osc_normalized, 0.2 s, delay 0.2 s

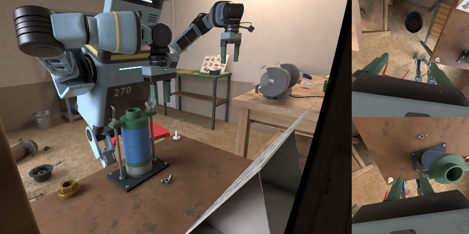R 442 -105 242, 1 1 -100, -3 -100 -1, 44. L 455 335 349, 0 0 -100, 0 -100 0, 110. Base. Camera 935 -556 422, -65 68 -34, 73 68 -2

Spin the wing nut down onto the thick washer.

[-0.078, -0.061, 0.000, 0.000, 0.000, 0.000, 0.20, 0.000, 0.000, 0.000, 0.000, 0.000, 0.000, -1.00, 0.000, 0.000, 0.000]
